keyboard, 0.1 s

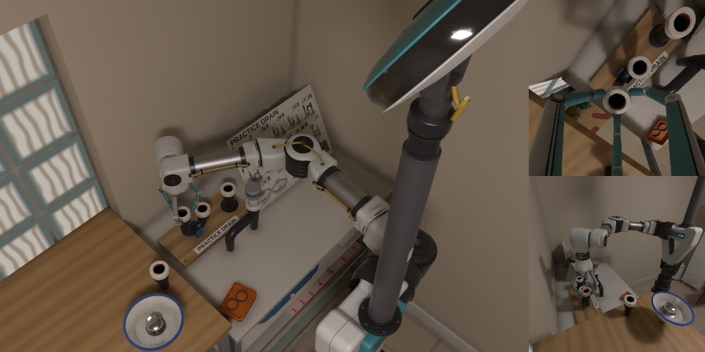R -261 1349 957, 0 100 0, 85 0 -53, 51, tips 0 -32 199, 28 16 199, -27 16 199. Base. Camera 1522, 0 77 64, 100 0 0

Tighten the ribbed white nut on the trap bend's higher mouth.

> e12 x18 thumb 0 16 -5 index -20 -11 -8 middle 20 -11 -8
